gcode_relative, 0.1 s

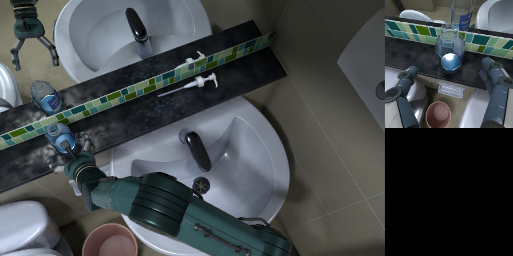R 630 -230 997, 71 -40 -58, -49 -87 0, 90, tips 0 -52 122, 10 53 124, -10 53 124. Camera 263 -39 1947, 8 -36 -93, -94 -34 5

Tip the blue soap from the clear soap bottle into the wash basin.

G91 G1 X6.9 Y-4.3 Z-6.8 A0.0 B0.0 C0.0 S84.3
M100 (index) 0.0 -1.3 0.0
M100 (middle) 0.0 -1.3 0.0
